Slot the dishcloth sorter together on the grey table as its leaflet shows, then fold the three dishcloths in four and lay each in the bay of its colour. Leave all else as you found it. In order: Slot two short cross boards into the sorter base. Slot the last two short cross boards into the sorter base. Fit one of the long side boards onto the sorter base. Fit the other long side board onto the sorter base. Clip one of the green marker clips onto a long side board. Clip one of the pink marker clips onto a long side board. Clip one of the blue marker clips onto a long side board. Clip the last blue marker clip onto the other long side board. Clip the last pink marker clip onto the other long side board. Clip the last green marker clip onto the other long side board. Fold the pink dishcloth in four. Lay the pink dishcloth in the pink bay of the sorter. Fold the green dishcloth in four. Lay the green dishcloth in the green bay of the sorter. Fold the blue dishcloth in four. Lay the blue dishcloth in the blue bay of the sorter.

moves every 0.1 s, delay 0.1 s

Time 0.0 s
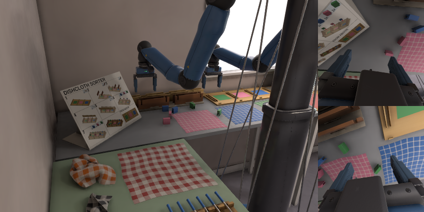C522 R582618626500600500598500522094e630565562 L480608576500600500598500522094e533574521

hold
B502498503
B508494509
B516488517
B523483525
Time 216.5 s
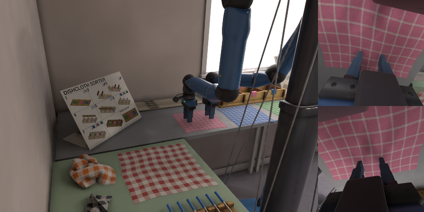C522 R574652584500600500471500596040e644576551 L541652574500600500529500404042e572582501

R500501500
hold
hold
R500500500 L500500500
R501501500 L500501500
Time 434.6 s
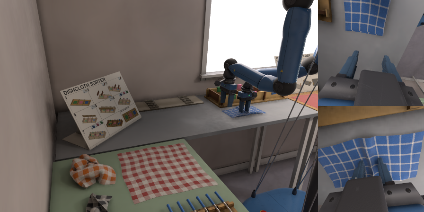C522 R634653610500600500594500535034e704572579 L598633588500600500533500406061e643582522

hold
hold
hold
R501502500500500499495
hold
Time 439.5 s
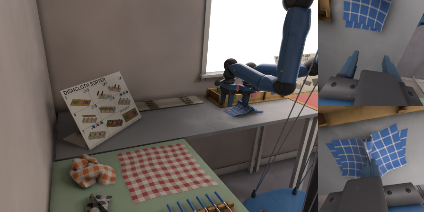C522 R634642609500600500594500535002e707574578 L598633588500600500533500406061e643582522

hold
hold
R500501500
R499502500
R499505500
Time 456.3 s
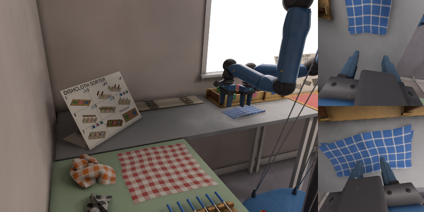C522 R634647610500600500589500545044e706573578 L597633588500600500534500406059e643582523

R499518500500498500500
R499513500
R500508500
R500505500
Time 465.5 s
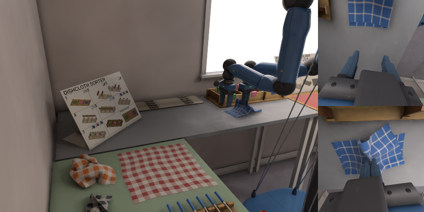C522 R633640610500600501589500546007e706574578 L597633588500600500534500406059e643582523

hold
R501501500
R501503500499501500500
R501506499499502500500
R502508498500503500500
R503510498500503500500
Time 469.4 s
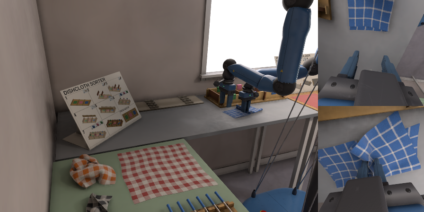C522 R635653609500600500592500539018e706573578 L597633588500600500534500406059e643582523

hold
R500499500500500500497
R500499500500500500490
R500500500500500500490
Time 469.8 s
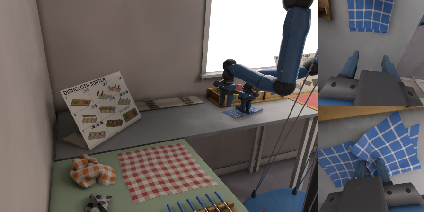C522 R635653609500600500592500539029e706573578 L597633588500600500534500406059e643582523

R500500500500500500505
hold
hold
R500500500500500500510
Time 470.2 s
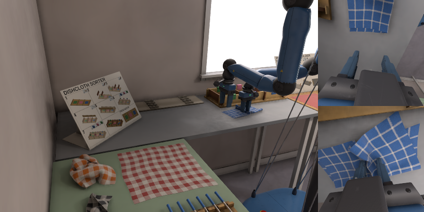C522 R635653609500600500592500539028e706573578 L597633588500600500534500406059e643582523

hold
R500500500500500500497
R500500500500500500490
R500500500500500500490
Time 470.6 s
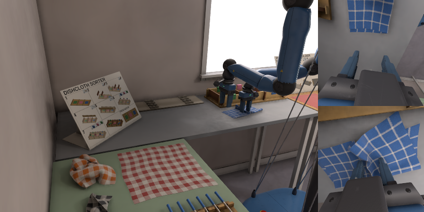C522 R635653609500600500592500539038e706573578 L597633588500600500534500406059e643582523

hold
R500499499500500500510
hold
hold
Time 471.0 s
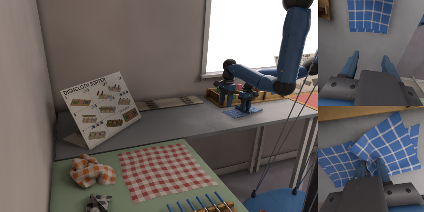C522 R635653609500600500592500539038e706573578 L597633588500600500534500406059e643582523

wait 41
R500500500500500500510
hold
hold
hold
hold
hold
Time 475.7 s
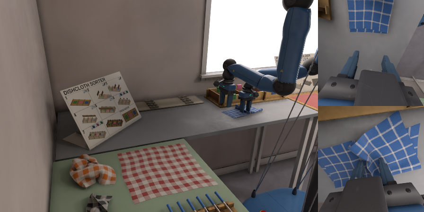C522 R635653609500600500592500539048e706573578 L597633588500600500534500406059e643582523

R500500500500500500508
hold
hold
hold
R501498500
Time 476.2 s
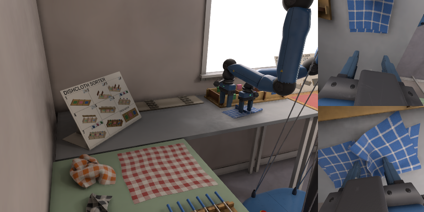C522 R635653609500600500592500539056e706573578 L597633588500600500534500406059e643582523

R501495500
R501491500
R501484499
R500479500
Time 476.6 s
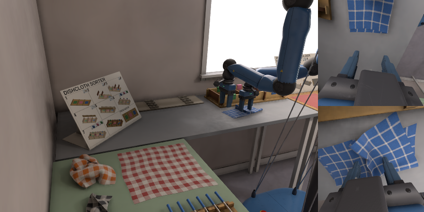C522 R635649609500600500592500539056e707574577 L597633588500600500534500406059e643582523

R500477500
R500480500
R500489500
hold
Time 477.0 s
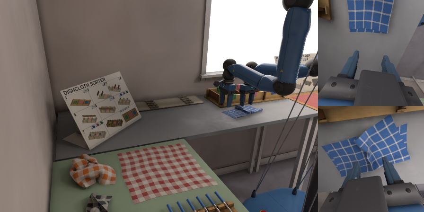C522 R635641609500600500592500539056e708574577 L597633588500600500534500406059e643582523

hold
R501501502500499500497 L502501502
R503501504500498500488 L505503504500499500497
R506502508500495500500 L509506508
R508502512500493500477 L513509512500498500500
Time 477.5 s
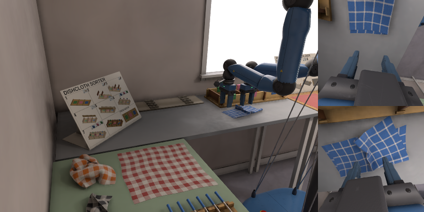C522 R636641610500600500591500541056e709575577 L598634589500600500535500406059e642582523

R510503516500491500500 L516511515500497500500
R511504517500490500483 L518513517500497500491
R511504518500489500500 L519514518500497500500
R511505518501489500494 L518514517500497500500
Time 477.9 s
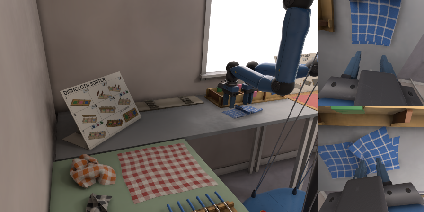C522 R641643618500600499583500555021e711575579 L606640597499600499539500408047e641582525

R510509515501491500500 L514517513501497500500
R508513511500494500500 L510520509
R505516507500497500500 L506520504
R503516503 L503517501500500500497
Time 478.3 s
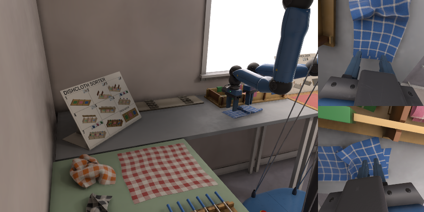C522 R644647623500600500578500563015e711575581 L611648601499600500541500409047e640582527

R502512501 L501512500500500500497
R501507501 L500507500
R500503500
hold
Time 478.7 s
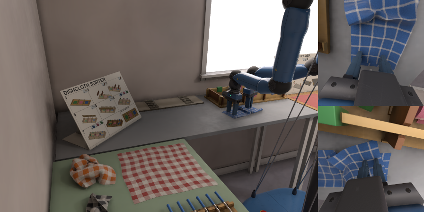C522 R645652623500600500577500563015e711574582 L611653601499600500541500409044e640582527

hold
hold
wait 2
L500501500
L500502500
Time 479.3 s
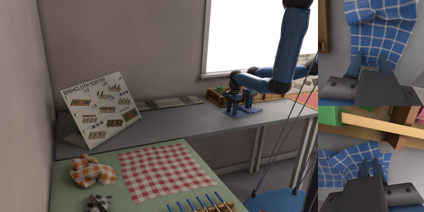C522 R645652623500600500577500563015e711574582 L611653601499600500541500409044e640582527

L500502500
L500502500
L500502500
L500503500
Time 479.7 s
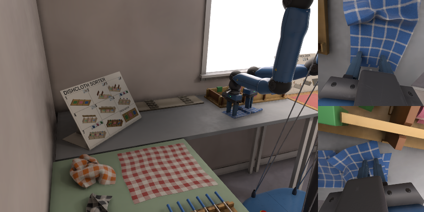C522 R645652623500600500577500563015e711574582 L611653601499600500541500409044e640582527

hold
hold
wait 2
R500501500
hold
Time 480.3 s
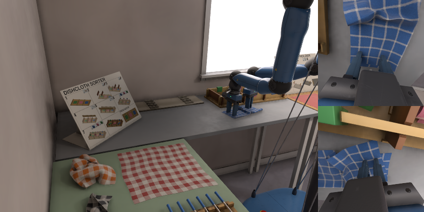C522 R645652623500600500577500563015e711574582 L611653601499600500541500409044e640582527

R500500500
hold
R500500501
R501501501
R502501500500502500500 L500504500
R504500499500503500500 L500503500
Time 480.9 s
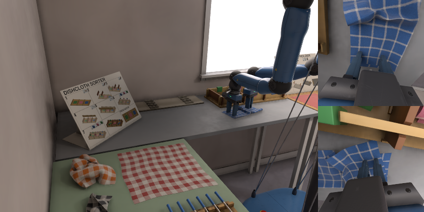C522 R646653623500600500578500563015e711575582 L611653601499600500541500409044e640582527

R505500499500504500500
R506501499500505500500
R506501499500505500500
R507501498500505500500
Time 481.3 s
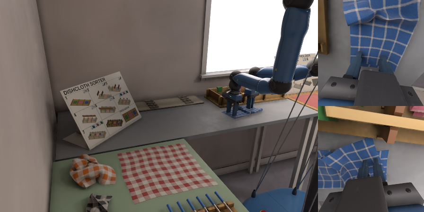C522 R648653622500600500582500558015e714576580 L611653601499600500541500409044e640582527

R507501498500505500500
R507501498500505500500
R507500499500506500500
R508501499500506499500
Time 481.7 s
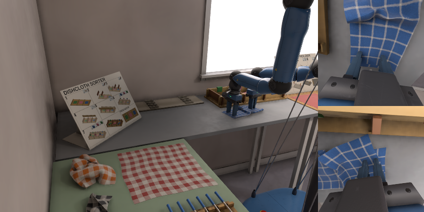C522 R651653621500600500586500551015e717577578 L611653601499600500541500409044e640582527

R508501498500505499500
R507501498499505500500
R507501499499505500500
R506501499500504500500
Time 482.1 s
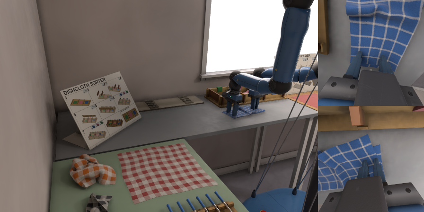C522 R655653621500600500590500543015e720578577 L611653601499600500541500409044e640582527

R505501499500503500500
R503501499500502500500
R501502500
hold
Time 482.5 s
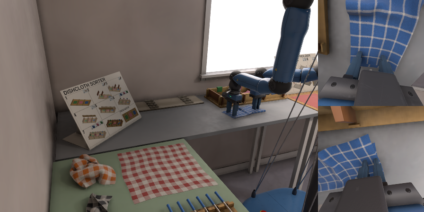C522 R656653620500600500592500540015e721579576 L611653601499600500541500409044e640582527

hold
hold
R501501500500501500500
R502502499500502500500
R503502498500502500500
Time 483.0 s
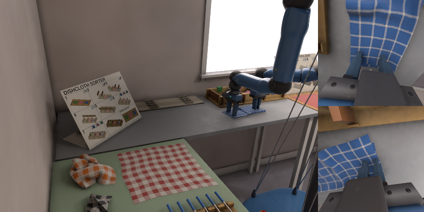C522 R657653620500600500592500538015e721579576 L611653601499600500541500409044e640582527

R504502497500503500500
R505501496499503499500
R505501496499503499500
R505502497500503500500
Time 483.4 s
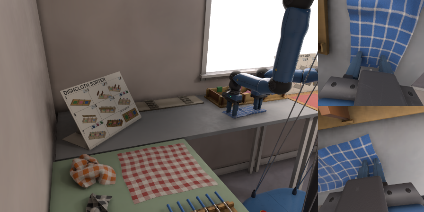C522 R658653618500600500594500534015e723579575 L611653601499600500541500409044e640582527

R505502497500503500500
hold
hold
R501501500
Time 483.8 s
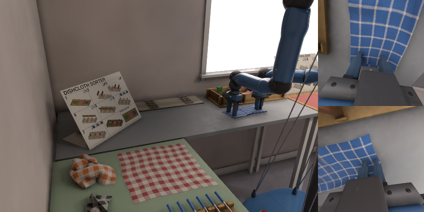C522 R660653618500600500595500532015e724580574 L611653601499600500541500409044e640582527

hold
hold
hold
R500502500
hold
R500503500
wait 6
L500502500
L500501500
hold
hold
hold
hold
hold
L499501500
L498501499
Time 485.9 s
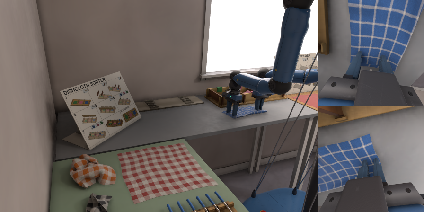C522 R659653618500600500595500532015e724580574 L611653601499600500541500409044e640582527

L496501499
L495501498
L495501498
L495501498
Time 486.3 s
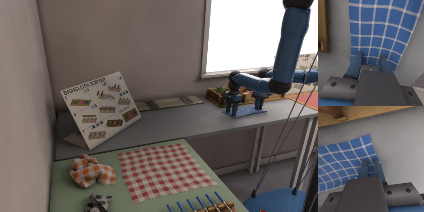C522 R659653618500600500595500532015e724580574 L610653601499600500541500409044e640582527

L495501498
L496501498
L497502499
hold
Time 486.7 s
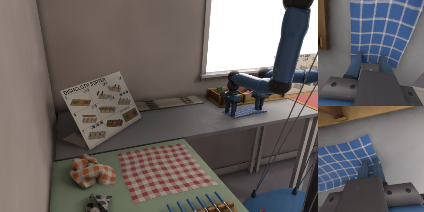C522 R659653618500600500595500532015e724580574 L608653600500600500541500409044e640582527

L499501500
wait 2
R500499500 L499498500
R500495500 L499494500
R498487500 L499488500
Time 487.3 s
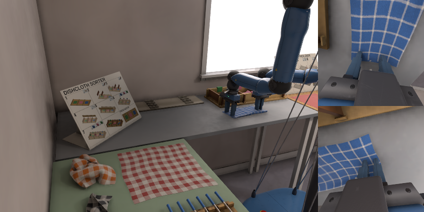C522 R660652618500600500595500532015e725580574 L608652600499600500541500409044e640582527

R495481498500500500517 L499481499500500500503
R487482494500499500500 L497478496
R479485491500498500534 L495478492500501500508
R473488489500497500500 L490481488500502500500
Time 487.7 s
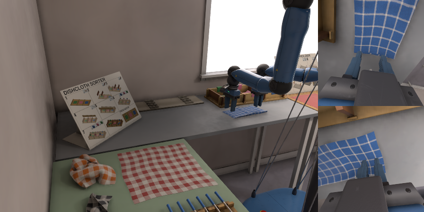C522 R654645616500600500594500533033e722579574 L607643598499600500541501409052e641582526

R471490488500496500533 L485484485500503499504
R470490488500496500500 L483485484499504499500
R471490488500497500515 L484486483499503500503
R476492490499497500500 L487488485500502500500
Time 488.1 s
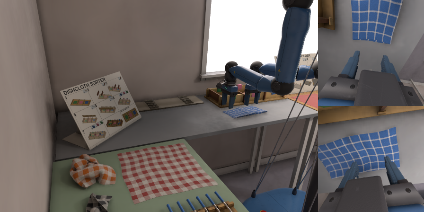C522 R641641610500600500592499538077e713576576 L600636592500600500536500407059e642582524

R481494492499497500503 L490491489500502500500
R487495495 L493493493500502500500
R492497497 L496496496
L498498498
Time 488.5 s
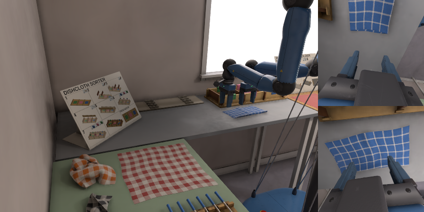C522 R635639608501600500591500541080e708574577 L597633588501600500534500406059e643582523

hold
R500499500
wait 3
R501502501
R501506501500499500500
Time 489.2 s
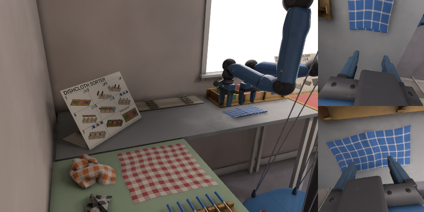C522 R635639608500600500591500541080e708574577 L596633588500600500534500406059e642582523

R502511502
R502515503501498501500
R502519503
R502521502
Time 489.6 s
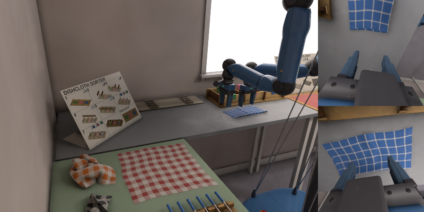C522 R635644609500600500590500543080e708574577 L596633588500600500534500406059e642582523

R501518501500499500500
R501514500
R500509500
R500505500
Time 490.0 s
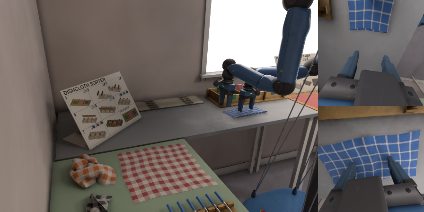C522 R636652609500600500590500544080e707574578 L596633588500600500534500406059e642582523

R500502500
hold
hold
hold
R500501500
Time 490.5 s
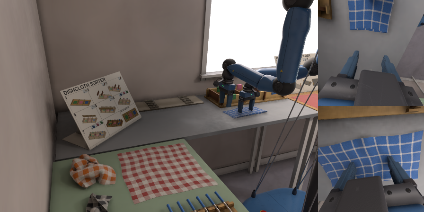C522 R636653610500600500590500544080e707574578 L596633588500600500534500406059e642582523

R500502500
hold
R500501500
R500501500
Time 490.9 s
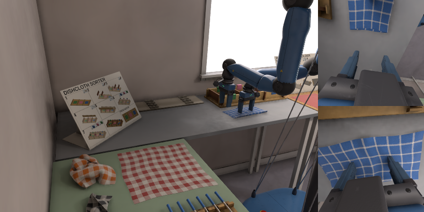C522 R636653610500600500590500544080e706574578 L596633588500600500534500406059e642582523

R500502499
hold
R501502500500500500494
hold
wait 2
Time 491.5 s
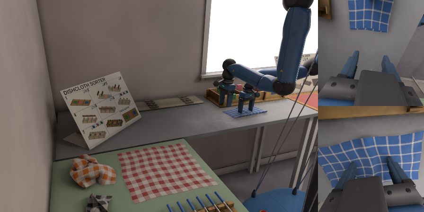C522 R636653610500600500590500544075e706573578 L596633588500600500534500406059e642582523

R500503499500500500495
hold
R501503500500500500495
R501502500
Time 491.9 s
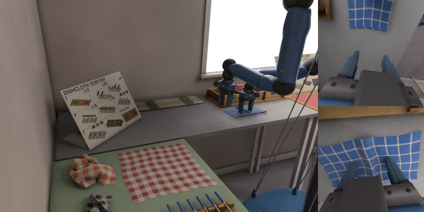C522 R636653610500600501590500544065e706573578 L596633588500600500534500406059e642582523

R501502500500500500494
R501503500
hold
hold
R501503500500500500495
